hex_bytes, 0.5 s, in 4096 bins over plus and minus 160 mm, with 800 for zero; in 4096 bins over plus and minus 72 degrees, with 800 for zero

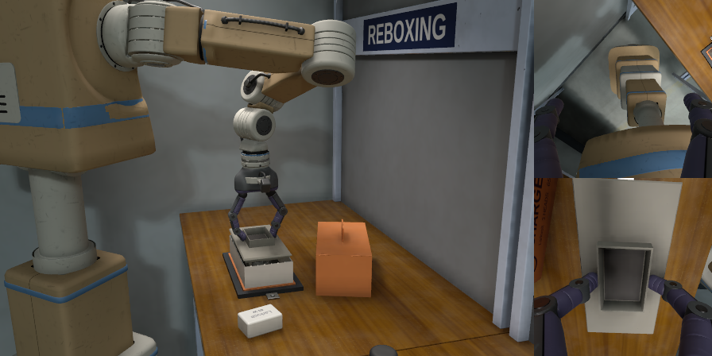R -28 366 1009, 0 100 0, -97 0 -22, 49, tips 0 -33 146, 0 33 146. L -401 35 1263, 0 100 0, 88 0 -48, 126, tips 0 75 146, 0 -74 147. Base. Camera 459, -1 24 97, 100 2 0

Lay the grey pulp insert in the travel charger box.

7E77EE80C800800800BAC800800800800800800800800800800800800000800800800800800800800800800
